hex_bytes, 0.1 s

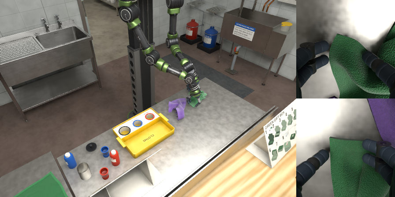R 345 1192 1307, -4 100 4, -74 -5 67, 48, tips 0 -33 146, 12 32 147, -12 32 147. L 372 1191 1479, 2 100 -1, 81 -2 -59, 48, tips 0 33 145, 12 -32 146, -12 -32 146. Base. Camera 1216, -2 65 76, 100 3 0

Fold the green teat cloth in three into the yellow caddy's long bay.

8037FF7FC8008008009E98008008008008008008008008008067F98048008008009F7800800800800800800800800800800800800
